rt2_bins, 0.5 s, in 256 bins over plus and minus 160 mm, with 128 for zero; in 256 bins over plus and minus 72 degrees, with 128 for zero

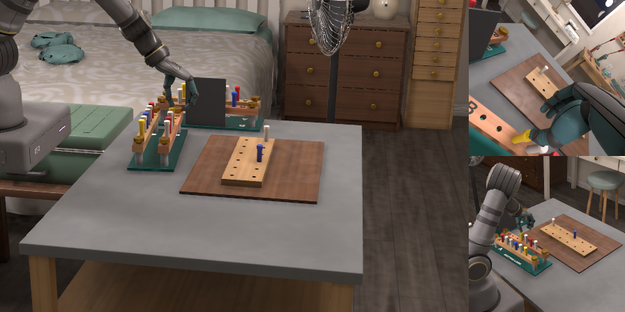R 439 230 123, 0 0 -100, 100 -1 0, 28, tips 13 19 104, 17 60 106, 3 60 105. Base. Camera 834 -1588 662, -13 93 -34, 99 15 2

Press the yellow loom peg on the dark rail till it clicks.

0 126 128 117 128 128 128 164 128 128 128 128 128 128 128 128 128 128 128 128
